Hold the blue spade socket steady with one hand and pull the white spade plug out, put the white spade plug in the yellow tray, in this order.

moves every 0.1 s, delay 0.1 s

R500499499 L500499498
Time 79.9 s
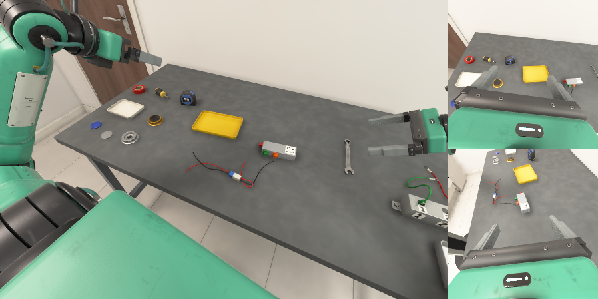C547 R599591346426555539545497589110e632609245 L447552379537553576588506453110e371593317

Re506494497
Re515484491
Re520477487 L501498499
R501498498e520474487
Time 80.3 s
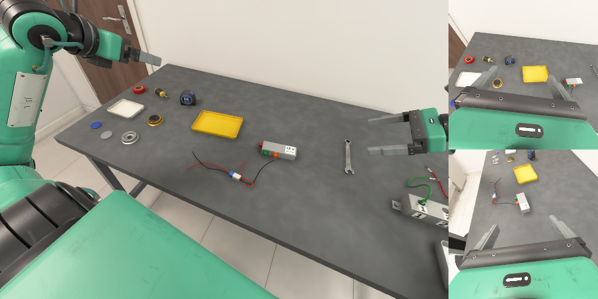C547 R598591346427555539545497589110e635606243 L447552379537553576588506453110e371594317

Re519473487
Re516474490
Re514474491
Re511477493 L500499498
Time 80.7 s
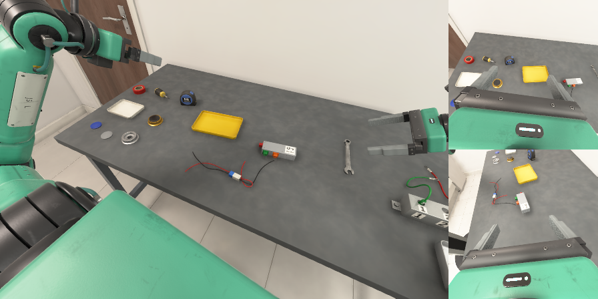C547 R598591346426555539545497589110e643595238 L447551379537553576588506453110e371593317

hold
hold
hold
R495500498500500499500 L504503497500503501500
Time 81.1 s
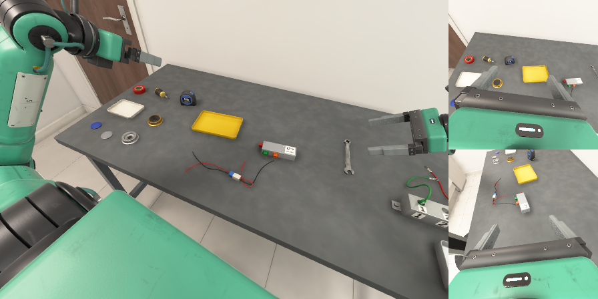C547 R599591346426555539545497589110e646589236 L447552379537553576588506453110e371594317

R488501496500500499492 L508508495500506501493
R480503495499501498500 L512513493499509502500
R475504494498501497485 L516518492498512503494
R469505493497501496500 L520522490498515504500
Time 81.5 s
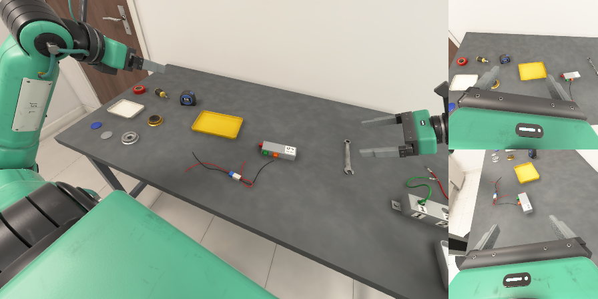C547 R592593345428557539546497589110e646589235 L452556377544555571582508444097e372596316

R465507493497501496478 L523525488498517505493
R464507493498501496500 L523526488498518504500
R464507492498501496490 L523527488498518504494
R464508492497501496500 L523527487498518504500
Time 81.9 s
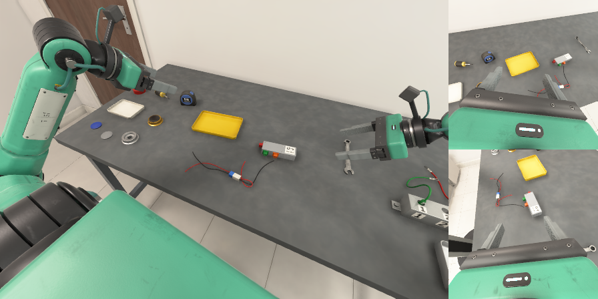C547 R577596342432563538547498588081e646589238 L462568373556560557565511425084e373601314

R464509493497501496493 L522526487498518505494
R464509494497501496500 L521526487498518505500
R465510493497501496493 L522526487498518504493
R465510493497501495500e492495518 L521526487498518504500e498494503
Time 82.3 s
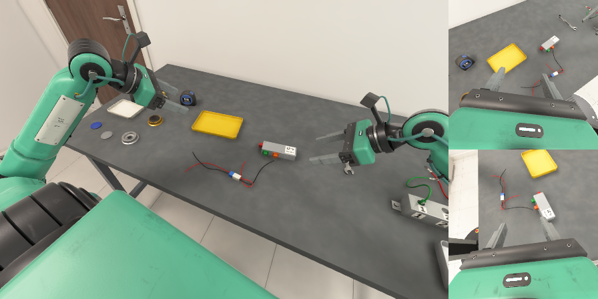C547 R561600340437569536549499587067e643588243 L471580368564566538541512410071e373603313

R465511494497501495493e491495520 L521526487498518504494e497490504
R465512495498501496500 L520527487498518504500
R465513495498501496493 L519527487498518505494
R466514496497501496500 L519526486498518505500
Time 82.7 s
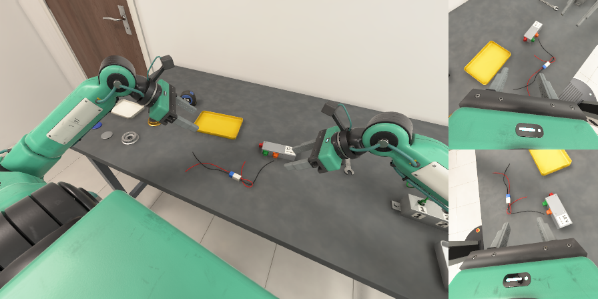C547 R545606338443575534550499587053e639587252 L481593363568572517514511402059e373600315

R466515497497501496493 L519526487498517504493
R467518498497502496500 L519526487498517504500
R468519499497501496493 L518526486498518504494
R470521500498501496500 L518526486499518504500
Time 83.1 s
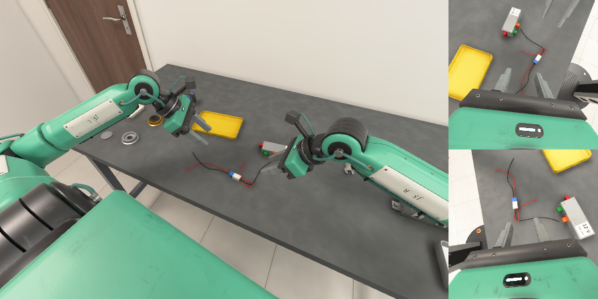C547 R531614337448580531552500586039e632588262 L489605358564577497486508401046e374593321

R472522502498501496497 L518526487499518505494
R477522503498501497500 L517526487498518505500
R483520503499501498500 L517526487498517504496
R489515503 L515524487499515504500
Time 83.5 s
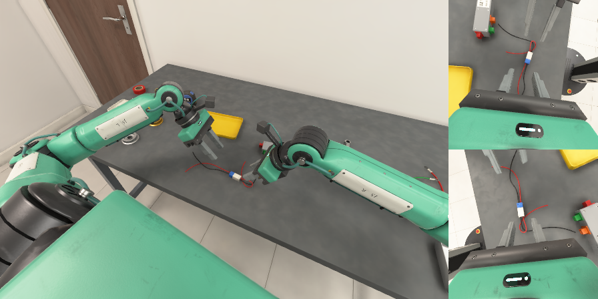C547 R519624338453583529553500585036e622591270 L497618352555580478459503409036e384600329

R493509501500500499500 L513521489499511503500
R496504500 L510517491499506502500
L508512494
L505506496
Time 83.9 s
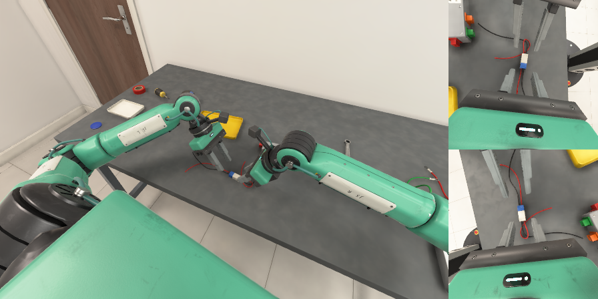C547 R516628339454584529553500585036e618593273 L502626348548582469447500415036e393608332

hold
hold
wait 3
R501498498 L500498498
hold
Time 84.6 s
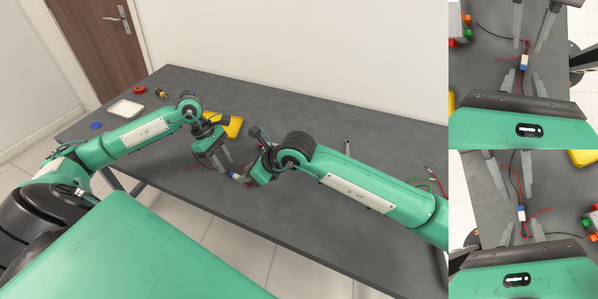C547 R516628339454584529553500585036e618593273 L503628348548582469447500415036e394609332

hold
hold
R499501499 L501501498
R496505500 L503505497
R494509501500500501500 L505509497501500499500
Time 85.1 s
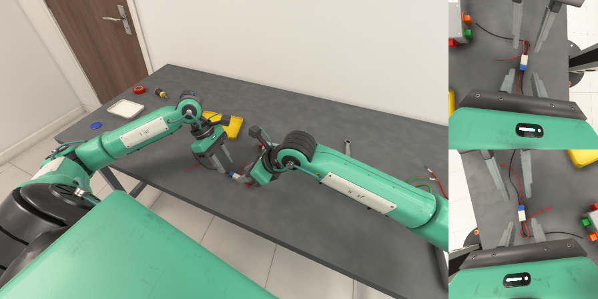C547 R516628339454584529553500585036e619593273 L503628348548582469447500415036e394609332

R493511502 L506511496
R494510501 L506510495
R495509501 L505508496
R497507501 L503506497
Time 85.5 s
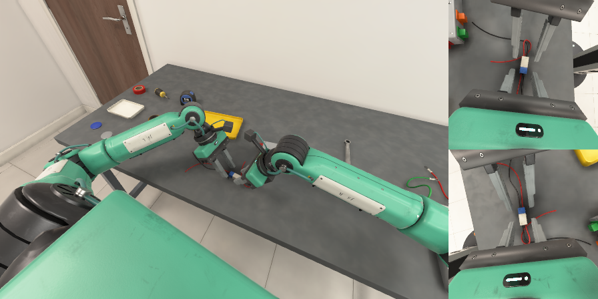C547 R514633340454584529553500585036e616596273 L506633346549582470447501415036e395612331

R498504500 L502504497
R499502499 L501502498
L501501499
hold
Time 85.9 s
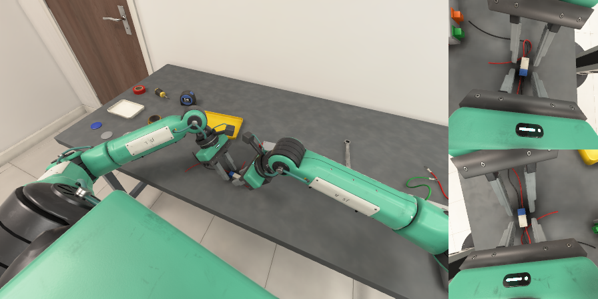C547 R513634341454584529553500585036e615597274 L507635346549582470447501415036e395613331

hold
R497499501499500500494 L501500499500500500494
R495497502499500500471 L501498499500500500471
hold
hold
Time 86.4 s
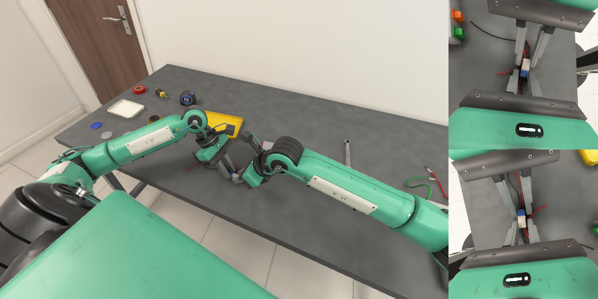C547 R512634342454584529553500585016e614596275 L507635346549582470447500415016e396613331

R499497499
R500498499
R502498498
R504498496500499500500 L501499498501501501500
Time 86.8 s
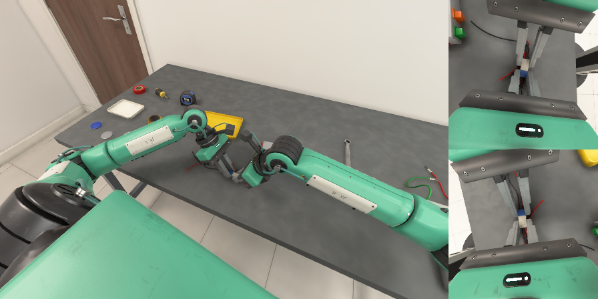C547 R512634342454584529554500584015e614596275 L507634346549582470447501415015e395613331

R506498495500499499500
R509498494499500498500 L499500500501501502500
R511498492 L498500501
R514498491
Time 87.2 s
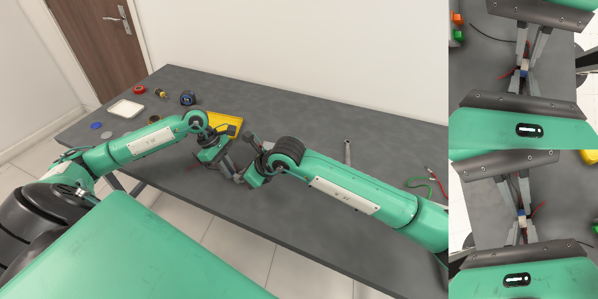C547 R513634341454584528553500585015e615596274 L508634345549582470447501415015e397613331

R519498489
R522498487 L493500505502499503500
R520493488
R512490491 L499498500501500500521
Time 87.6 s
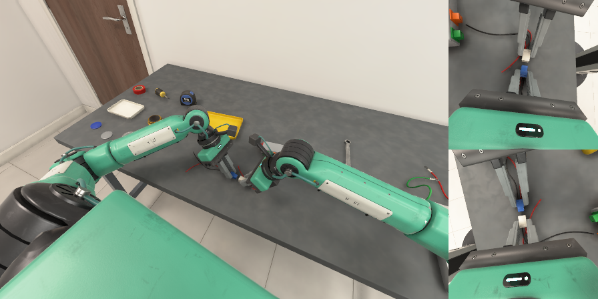C547 R519634337455585528553500584015e620596270 L507634345547583470447500415015e396613332

R507486495
R503484497 L500499499500500500500
R501489498
hold
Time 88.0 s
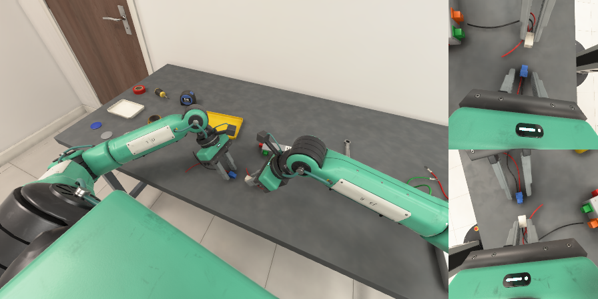C547 R522628335456585528553500584015e623593269 L507634346547583471447501415036e396612332

hold
hold
hold
R500490499 L497492500
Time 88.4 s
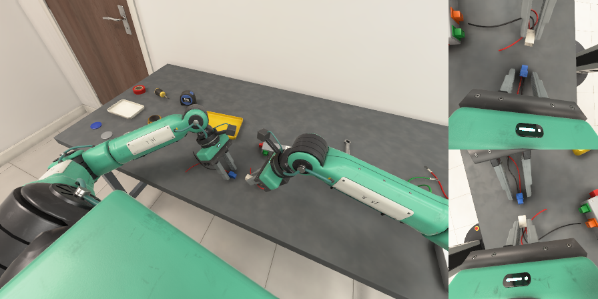C547 R522628335456585528553500585015e623592269 L507634346547583471447501415036e396613332

R500480501 L493484502
R498470506 L485477505500497500500
R496463512 L479472505500494500500
R492459520501502502500 L472470505499489499500
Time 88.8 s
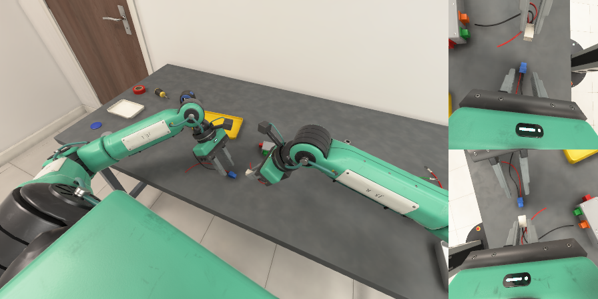C547 R522620337456585528554500584015e623588271 L503628347548583472448501414036e393609332

R490461527503504503500 L469472505499486499500
R490467528503504502500 L471477503499487499500e465464483
R491474526502503502500 L474482502499489499500e468466481
R491478527502503502500 L476485501499490499500e475478479
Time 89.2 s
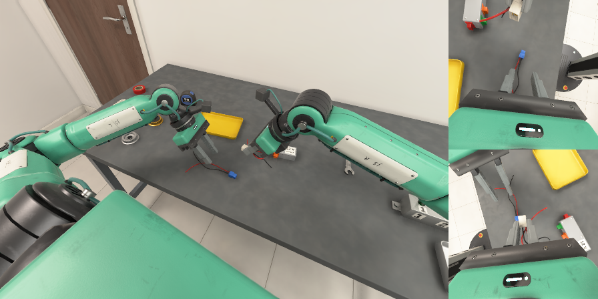C547 R518604348455583532557500582015e617580279 L491617350553582480465500406036e378593326

R489477534503504503500 L476485501500490499500e483502475
R486476540503505503500 L475487501500490499500e491520473
R484479544503505503500 L479490500500492499500e494519477
R483483546503505502500 L485493499500495500500e498513486
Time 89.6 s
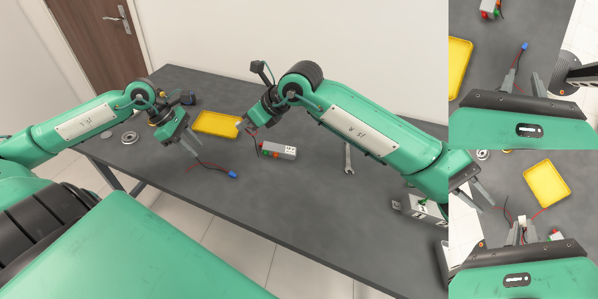C547 R513594363453581536561500579015e608574286 L480610351557581488480500402036e369591315

R483488547503505503500 L493496499
R482493547503505503500 L498498499500499500500
R481501547503505503500
R480509544504505503500
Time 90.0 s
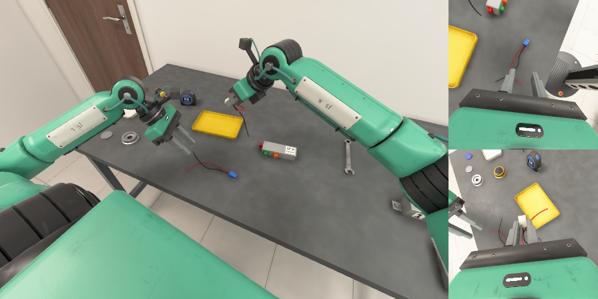C547 R505589384453577542567500575015e592570294 L476609351558581491485500401036e369596311

R482522537504505502500
R486534528503505502500 L501499499
R491544515503504502500
R496548505503503502500
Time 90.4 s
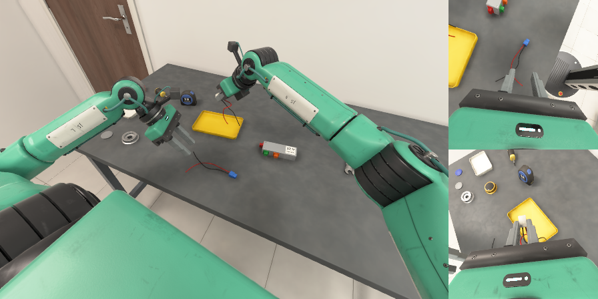C547 R497598401453574548572500570015e576572298 L476609351558581491485500401036e369596311

R500548500
R501544498
R500538497
R500532497500501500500
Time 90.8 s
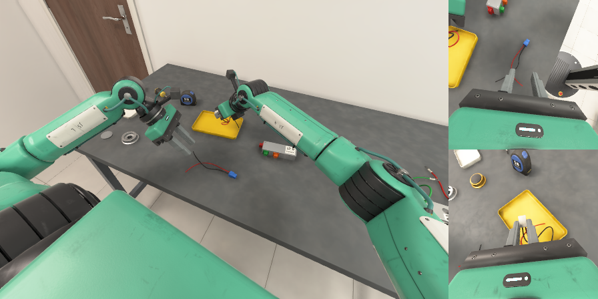C547 R496618403453572551573500568015e574584297 L476609351558581491485500401036e369595311

R501524497
R501516497
R501509498
R500505499
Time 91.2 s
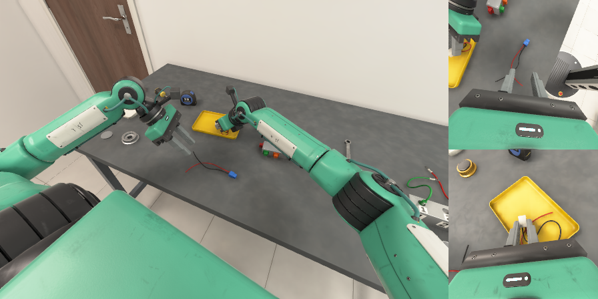C547 R496630402453572551574500567015e573589295 L476609351558581491485500401036e369596311

R500502499
R500500498
hold
hold
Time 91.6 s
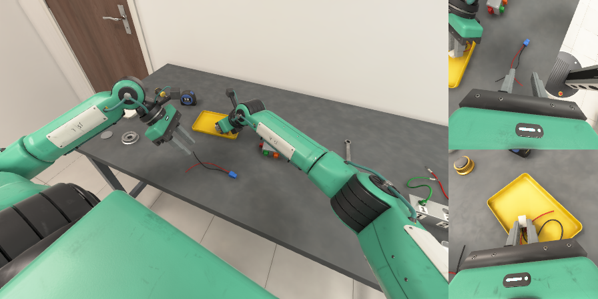C547 R496632402453572551574500567015e572590295 L476609351558581491485500401036e369596311

R501500499
R501501499500500500514
hold
hold
hold
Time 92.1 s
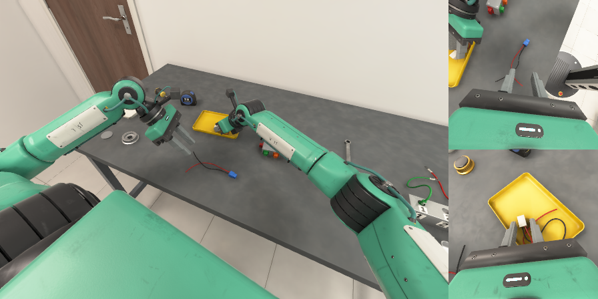C547 R496632402453572551574500568029e572590295 L476609351558581491485500401036e369596311

R501499499
R501495498
R502488497
R505477493
R509469488
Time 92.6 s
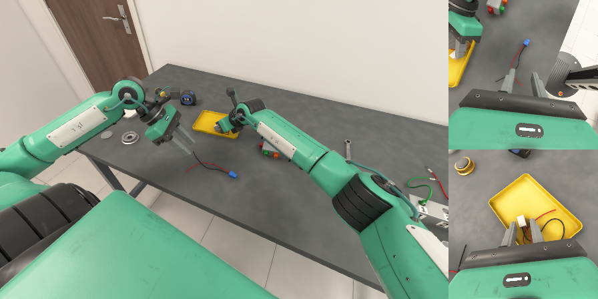C547 R497630402453572551574500567029e573589295 L476609351558581491485500401036e369595311

R515468483
R519470479
R521474477
R521479477
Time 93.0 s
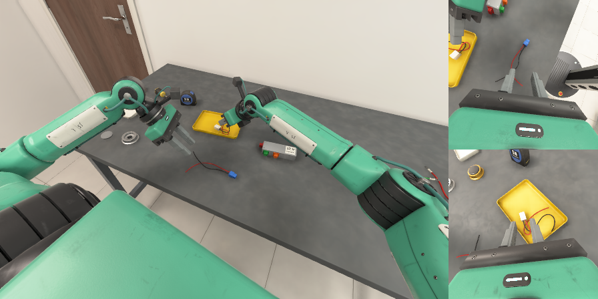C547 R502617395453572552574500567029e586585294 L476609351558581491485500401036e369596311

R518483479
R514487483
R508493490
hold
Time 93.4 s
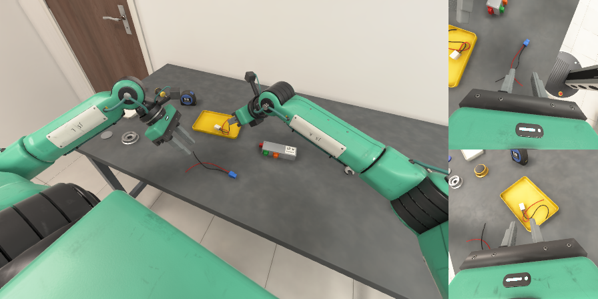C547 R510610387453572552574500567029e597583290 L476609351558581491485500401036e369596311

hold
hold
hold
hold
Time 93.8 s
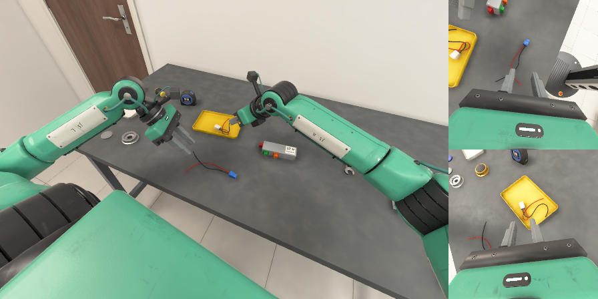C547 R511610386453572551574500567029e598583289 L476609351558581491485500401036e369596311

hold
hold
hold
hold
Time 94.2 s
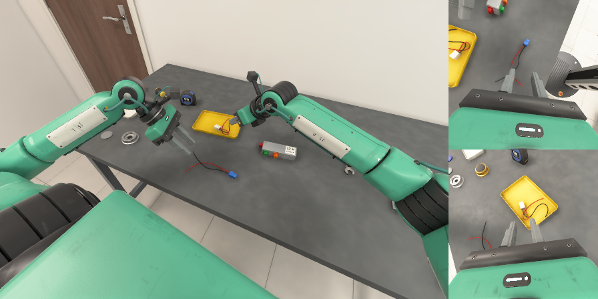C547 R511610386453572551574500567029e598583289 L476609351558581491485500401036e369596311

hold
hold
hold
hold
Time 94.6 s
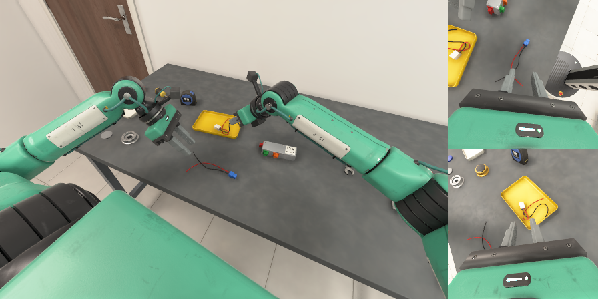C547 R511610386453572551574500567029e598583289 L476609351558581491485500401036e369596311

done
